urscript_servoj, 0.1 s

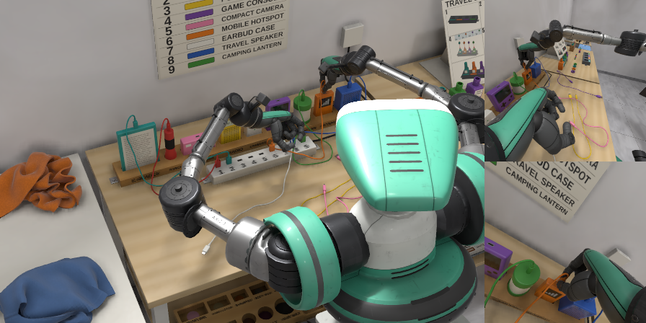R joints 96 40 -84 64 63 -49 37, 752 -262 129, 18 6 -98, 98 -6 17, 0, tips 17 39 124, 17 55 126, 6 45 63, -10 43 56, -22 41 51. L joints 90 30 -78 77 129 -67 -7, 500 -34 170, -60 -36 -71, -50 87 -1, 10, tips 17 -29 106, 17 -65 108, 7 -43 74, -10 -40 66, -22 -39 60. Torso joints 199. Base. Camera -654 649 1324, 67 -31 -67, -41 -91 1
servoj([1.6677, 0.6966, -1.4621, 1.1121, 1.1018, -0.8508, 0.6381]) # right
rq_move(255) # right
set_thumb([0.017, 0.039, 0.124]) # right
set_index([0.017, 0.055, 0.126]) # right
set_middle([0.006, 0.045, 0.063]) # right
set_ring([-0.010, 0.043, 0.056]) # right
set_little([-0.022, 0.041, 0.051]) # right
servoj([1.5766, 0.5265, -1.3558, 1.3445, 2.2503, -1.1646, -0.1305]) # left
rq_move(227) # left
set_thumb([0.017, -0.029, 0.106]) # left
set_index([0.017, -0.065, 0.108]) # left
set_middle([0.007, -0.043, 0.074]) # left
set_ring([-0.010, -0.040, 0.066]) # left
set_little([-0.022, -0.039, 0.060]) # left
set_torso([0.199])
set_base([0.000, 0.000, 0.0000])

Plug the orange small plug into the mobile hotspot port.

servoj([1.6723, 0.6953, -1.4583, 1.1100, 1.1079, -0.8643, 0.6298]) # right
set_thumb([0.019, 0.059, 0.115]) # right
set_index([0.020, 0.031, 0.115]) # right
set_ring([-0.010, 0.044, 0.055]) # right
set_little([-0.021, 0.041, 0.051]) # right
servoj([1.5781, 0.5267, -1.3555, 1.3450, 2.2503, -1.1650, -0.1294]) # left
set_thumb([0.017, -0.028, 0.106]) # left
set_middle([0.006, -0.044, 0.074]) # left
